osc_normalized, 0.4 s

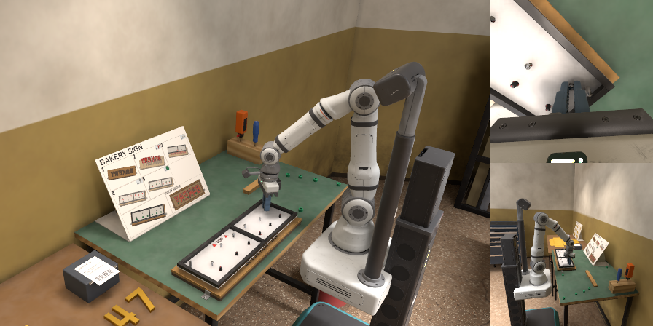R 362 129 874, 0 1 -100, 76 -65 0, 8. Base. Camera -340 1349 1762, 49 -74 -45, -82 -58 6

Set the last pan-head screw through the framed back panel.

[-0.003, -0.001, -0.002, 0.001, -0.001, -0.473, 1.00, 0.000, 0.000, 0.000]
